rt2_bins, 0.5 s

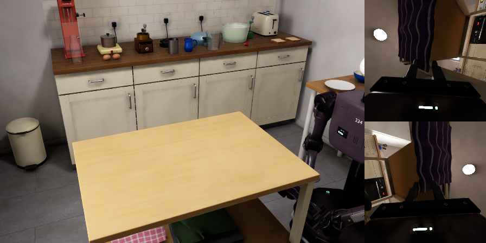R 414 -83 570, 65 24 72, -74 0 67, 35. L 416 110 566, 65 -24 72, 74 -1 -67, 36. Base. Camera 1370 914 1597, -33 -82 -47, -93 38 0

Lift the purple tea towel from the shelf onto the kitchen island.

0 128 128 128 128 128 128 192 128 128 128 128 126 128 193 128 128 128
